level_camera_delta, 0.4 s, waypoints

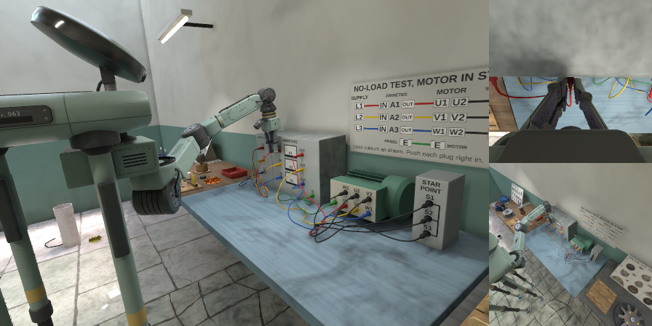R 119 219 1178, 9 99 5, 53 0 -85, 11. Base. Camera 437, -2 23 97, 100 8 0

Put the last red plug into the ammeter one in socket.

R508500505501500500489 B500500500
